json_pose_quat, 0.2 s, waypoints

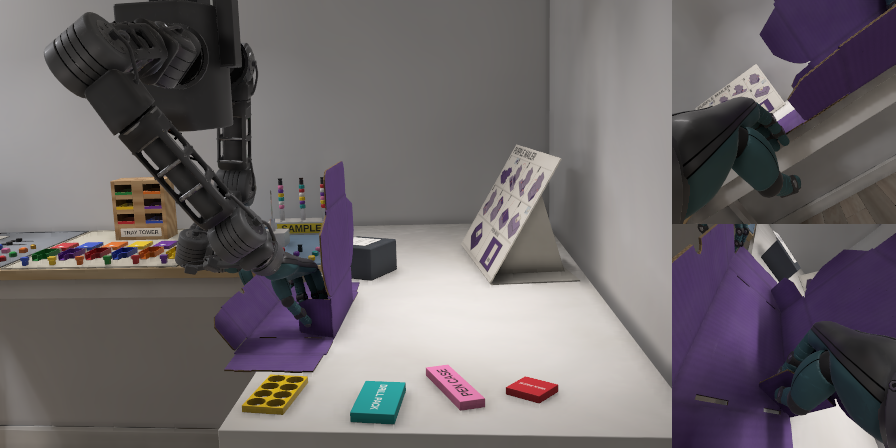R 327 -408 32, 33 4 -94, 37 92 16, 0, tips 12 34 122, 21 46 124, 4 46 123, -12 46 121. L 198 -79 -15, 56 -2 -83, -83 2 -56, 43, tips 15 -18 124, 21 -76 125, 4 -76 125, -13 -77 122. Base. Camera 565 -1689 422, -14 98 -17, 99 13 -5
{"right": {"position": [0.327, -0.408, 0.032], "rotation": [0.160, 0.198, 0.966, 0.052], "gripper": 0.000, "thumb": [0.012, 0.034, 0.122], "index": [0.021, 0.046, 0.124], "middle": [0.004, 0.046, 0.123], "ring": [-0.012, 0.046, 0.121]}, "left": {"position": [0.198, -0.079, -0.015], "rotation": [0.204, -0.668, 0.684, -0.211], "gripper": 0.043, "thumb": [0.015, -0.018, 0.124], "index": [0.021, -0.076, 0.125], "middle": [0.004, -0.076, 0.125], "ring": [-0.013, -0.077, 0.122]}, "base": [0.000, 0.000, 0.000]}

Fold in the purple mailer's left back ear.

{"right": {"position": [0.326, -0.407, 0.030], "rotation": [0.161, 0.196, 0.966, 0.052], "thumb": [0.019, 0.062, 0.110], "index": [0.018, 0.028, 0.114], "middle": [0.005, 0.040, 0.120], "ring": [-0.012, 0.043, 0.119]}, "left": {"position": [0.198, -0.079, -0.014], "rotation": [0.205, -0.670, 0.682, -0.210], "gripper": 0.042}}
